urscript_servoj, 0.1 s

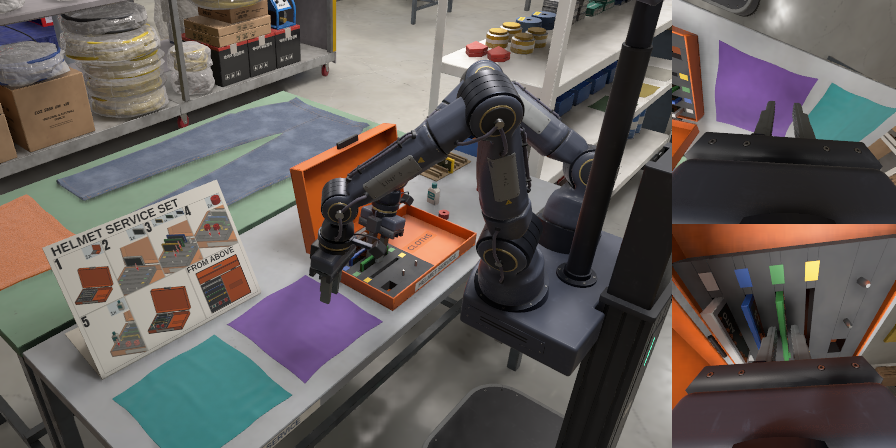R joints -29 66 17 84 -33 39 -26, 420 178 51, 0 24 -97, -100 1 0, 20. L joints 12 4 -35 110 -11 47 -27, 300 484 181, 10 3 -99, -24 97 0, 25. Torso joints 549. Base. Camera -356 1205 976, 56 -63 -54, -75 -66 0
servoj([-0.5029, 1.1537, 0.2960, 1.4682, -0.5816, 0.6859, -0.4469]) # right
rq_move(209) # right
servoj([0.2070, 0.0733, -0.6053, 1.9268, -0.1967, 0.8204, -0.4638]) # left
rq_move(197) # left
set_torso([0.549])
set_base([0.000, 0.000, 0.0000])

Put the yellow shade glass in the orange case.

servoj([-0.5031, 1.0987, 0.3146, 1.4752, -0.5611, 0.7335, -0.4475]) # right
set_base([0.000, 0.000, 0.0001])
